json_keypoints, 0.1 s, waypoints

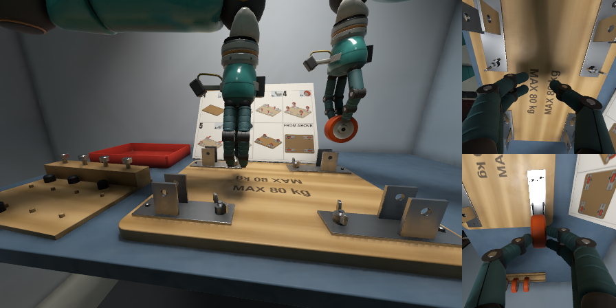R 586 -194 154, 0 -10 -100, 100 0 0, 19, tips 0 -18 145, 12 18 146, -12 18 147. L 471 35 82, 0 1 -100, 100 1 0, 34, tips 0 26 146, 12 -25 147, -12 -25 147. Base. Camera 191 12 156, 96 12 -25, 13 -99 0
{"right": {"points": [585.8, -182.6, 273.9, 566.7, -194.4, 154.4, 605.9, -194.5, 154.5], "thumb": [0.0, -18.2, 145.5], "index": [11.5, 18.1, 146.5], "middle": [-11.5, 18.0, 146.7]}, "left": {"points": [470.4, 33.9, 202.4, 497.5, 35.0, 82.4, 443.9, 34.6, 82.3], "thumb": [0.0, 26.0, 145.6], "index": [11.5, -24.6, 146.9], "middle": [-11.5, -24.8, 146.9]}, "base": [0.0, 0.0, 0.000]}

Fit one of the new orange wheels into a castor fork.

{"right": {"points": [587.0, -167.8, 269.8, 575.3, -181.7, 150.5, 599.7, -181.8, 150.6], "thumb": [0.0, -7.5, 141.3], "index": [11.5, 9.6, 144.1], "middle": [-11.5, 9.7, 144.1]}, "left": {"points": [470.3, 34.1, 202.5, 498.2, 35.2, 82.6, 443.2, 34.7, 82.5], "thumb": [0.0, 25.6, 145.9], "index": [11.5, -23.8, 146.9], "middle": [-11.5, -24.4, 146.8]}, "base": [0.3, -0.1, 0.000]}
